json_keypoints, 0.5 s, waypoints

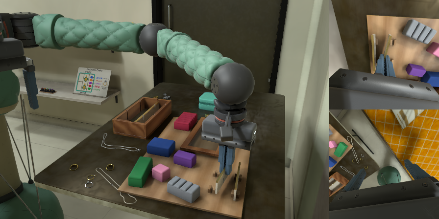R 773 -67 246, 0 0 -100, 0 -100 0, 110. L 1007 317 52, 0 0 -100, -96 -28 0, 3. Camera 1320 -184 441, -66 64 -38, 70 72 -1
{"right": {"points": [772.5, -67.2, 366.1, 772.7, -2.3, 246.1, 772.8, -132.3, 246.2]}, "left": {"points": [1006.2, 316.9, 172.5, 995.6, 313.9, 52.4, 1017.8, 320.4, 52.5]}}

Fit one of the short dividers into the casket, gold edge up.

{"right": {"points": [771.7, -67.6, 366.6, 772.0, -2.5, 246.7, 772.2, -132.5, 246.6]}, "left": {"points": [951.8, 335.8, 234.4, 943.1, 331.2, 114.4, 961.1, 340.7, 114.4]}}
